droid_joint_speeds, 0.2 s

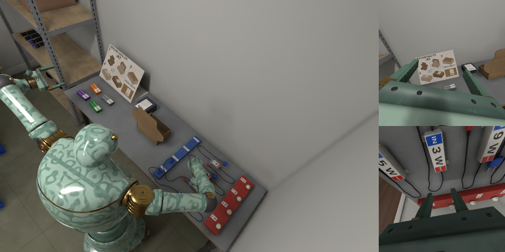R joints 76 58 -102 97 -157 108 -67, 413 -445 89, -9 -50 -86, 99 -17 0, 44. L joints -4 125 -62 87 51 91 169, 390 632 404, 95 -29 -7, -29 -86 -41, 110. Torso joints 388. Base. Camera -169 -424 1394, 58 18 -80, 49 -85 17

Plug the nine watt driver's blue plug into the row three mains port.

[0.00, 0.01, 0.00, 0.01, 0.00, 0.00, 0.00, 0.60, 0.01, 0.01, -0.01, 0.01, 0.00, 0.01, -0.01, 0.00, 0.000, 0.084, -0.020, 0.00]
